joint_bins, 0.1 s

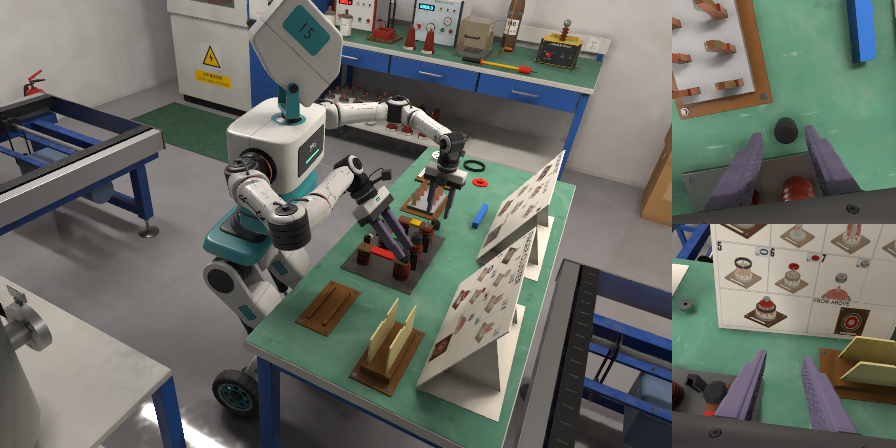R joints 101 47 -90 134 -124 95 95, 486 -184 154, 69 -12 -71, -17 -99 -1, 43. L joints 93 38 -92 84 -88 91 124, 529 221 48, 0 1 -100, 98 -20 -1, 51. Torso joints 266. Base. Camera 627 -1262 938, -25 79 -56, 94 33 6

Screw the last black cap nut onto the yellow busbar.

128 128 128 128 128 128 128 85 128 128 128 128 128 128 128 101 128 128 128 128
